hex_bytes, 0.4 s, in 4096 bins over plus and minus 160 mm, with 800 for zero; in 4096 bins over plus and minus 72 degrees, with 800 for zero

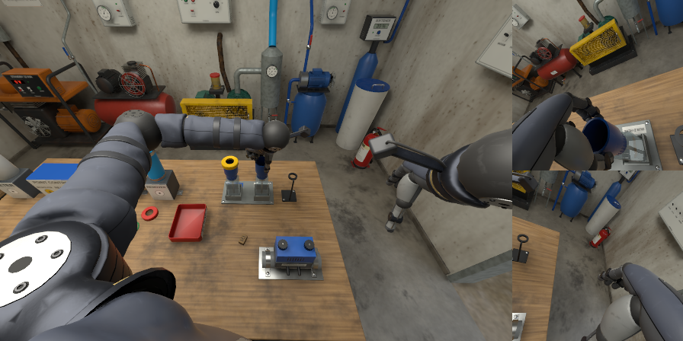R 271 321 222, 0 100 0, 47 0 88, 96, tips 15 -12 123, 21 106 124, 4 106 125, -13 107 122, -28 104 102. L 23 478 491, 0 100 0, 37 0 -93, 45, tips 15 -17 124, 24 -77 125, 6 -77 125, -10 -40 63, -21 -39 57. Base. Camera 667, 0 72 69, 100 0 0

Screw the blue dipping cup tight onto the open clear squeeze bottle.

8008008008008008000008008008008008008008008008008008008008008008008037FF8077FC7FBA98B188017ED7FE7FE8177FC7F98167FA8028027C87FA7FF7EB800800800
